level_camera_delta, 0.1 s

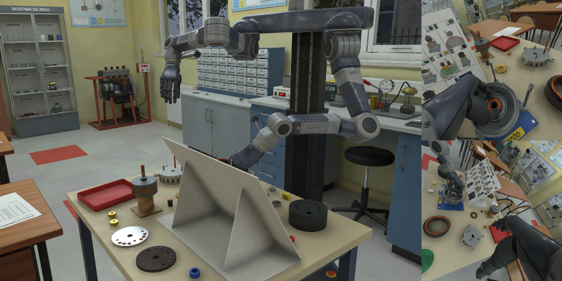R -150 227 1423, 0 100 0, -8 0 -100, 96, tips 15 -12 123, 21 106 124, 4 106 125, -13 107 122, -28 104 102. L 79 463 1146, -15 92 36, 90 -2 43, 13, tips 14 -27 125, 16 -65 125, 7 -44 66, -10 -42 58, -22 -41 52. Base. Camera 1360, -1 28 96, 100 3 0

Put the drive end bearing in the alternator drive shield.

R500500500t500500500 L500500500500500500503t501502500i499496500m500501505r500502507l500501504 B500500500
